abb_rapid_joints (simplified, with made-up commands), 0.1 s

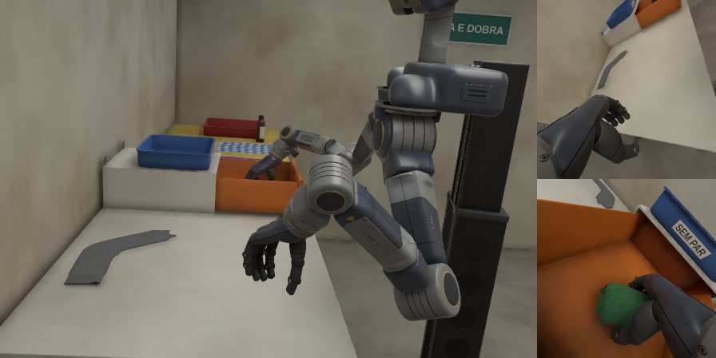R joints 59 54 -31 42 60 -80 -75, 520 -517 834, 0 0 -100, 84 55 0, 67, tips 16 5 124, 22 89 125, 4 84 125, -13 84 122, -28 87 110. L joints 106 39 -48 109 79 -115 -55, 272 420 971, 0 0 -100, -77 64 0, 46, tips 15 -16 124, 21 -77 125, 4 -77 125, -12 -78 121, -28 -80 109. Torso joints 592. Base. Camera 147 1213 1374, 19 -95 -27, -97 -21 7
T_ROB_R: MoveAbsJ [58.6,53.6,-31.5,41.6,60.4,-79.7,-74.7], v10, fine, tool0;
T_ROB_R: g_MoveTo 66.8;
T_ROB_R: Set_thumb [15.5,4.9,124.3];
T_ROB_R: Set_index [21.5,89.4,124.9];
T_ROB_R: Set_middle [4.3,83.9,125.2];
T_ROB_R: Set_ring [-12.7,84.0,122.2];
T_ROB_R: Set_little [-28.3,87.4,109.6];
T_ROB_L: MoveAbsJ [106.2,39.4,-47.8,108.7,79.0,-115.4,-55.4], v10, fine, tool0;
T_ROB_L: g_MoveTo 46.0;
T_ROB_L: Set_thumb [15.1,-16.3,124.4];
T_ROB_L: Set_index [20.8,-77.3,125.2];
T_ROB_L: Set_middle [4.1,-77.3,125.0];
T_ROB_L: Set_ring [-12.2,-77.7,121.5];
T_ROB_L: Set_little [-27.9,-79.6,109.2];
Set_torso [591.7];
Set_base [0.0,0.0,0.0];

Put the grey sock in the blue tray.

T_ROB_R: g_MoveTo 91.4;
T_ROB_R: Set_thumb [15.1,-6.7,124.2];
T_ROB_R: Set_index [20.5,98.9,125.2];
T_ROB_R: Set_middle [4.3,100.7,125.0];
T_ROB_R: Set_ring [-12.7,99.7,122.0];
T_ROB_R: Set_little [-27.7,99.0,105.3];
T_ROB_L: g_MoveTo 46.3;
T_ROB_L: Set_thumb [15.2,-16.4,124.4];
T_ROB_L: Set_index [21.1,-78.2,125.0];
T_ROB_L: Set_middle [4.1,-76.8,125.0];
T_ROB_L: Set_ring [-12.0,-76.9,122.1];
T_ROB_L: Set_little [-27.8,-79.7,109.1];
Set_base [-0.1,0.0,0.0];
